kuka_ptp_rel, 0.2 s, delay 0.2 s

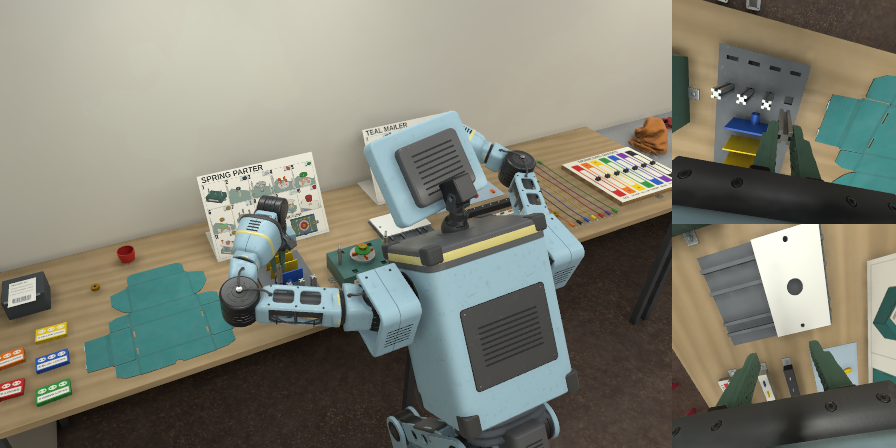R joints 135 31 -89 72 -82 101 -48, 614 -224 980, -1 0 -100, 100 -2 -1, 60. L joints 134 72 -86 112 99 -103 41, 450 387 952, 0 1 -100, 0 100 1, 15. Torso joints 329. Base. Camera -766 738 2002, 74 -33 -58, -42 -91 -1

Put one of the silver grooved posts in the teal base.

R: PTP_REL {A1 0.00, A2 0.02, A3 0.00, A4 0.06, A5 0.00, A6 0.00, A7 0.04}
L: PTP_REL {A1 2.27, A2 -6.28, A3 -0.53, A4 -1.56, A5 2.31, A6 -0.14, A7 5.19}
L: GRIP(6.2)
